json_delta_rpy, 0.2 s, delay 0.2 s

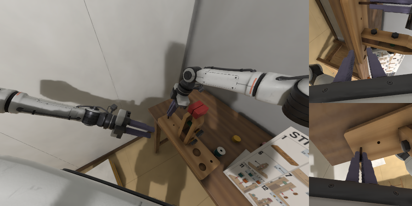R 526 34 80, -8 25 -96, -96 -28 1, 6. L 371 103 102, 19 -88 -44, 35 -36 86, 33. Base. Head 15 47. Camera 147 21 561, 66 18 -73, 26 -97 0

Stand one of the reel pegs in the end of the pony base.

{"right": {"position": {"x": -0.3, "y": 0.1, "z": -2.6}, "grip": 0.00}}
